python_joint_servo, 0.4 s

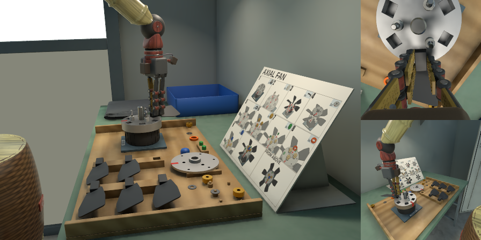R joints -15 13 28 89 0 51 169, 583 146 124, -2 -1 -100, -43 90 0, 19. Torso joints 146. Base. Camera 416 -909 387, 23 93 -28, 97 -24 -3
arm.servo_j([-0.258, 0.231, 0.488, 1.547, -0.003, 0.892, 2.956])
arm.gripper.move(0.019)
torso.move(0.146)
base.move(0.000, 0.000, 0.000)

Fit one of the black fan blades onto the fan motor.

arm.servo_j([-0.253, 0.229, 0.492, 1.552, 0.001, 0.880, 2.950])
arm.gripper.move(0.012)
